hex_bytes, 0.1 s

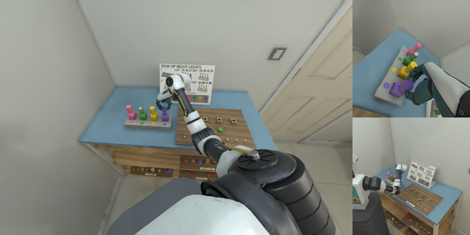R -75 531 538, 1 100 0, -98 1 17, 25, tips 14 27 124, 25 68 126, 6 66 125, -10 40 60, -21 40 54. Base. Head -32 49. Camera 680, 0 76 65, 100 0 0

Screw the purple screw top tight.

7FF8078077F9800A52E50800800800800800800800800800800800800800800800800800800800800
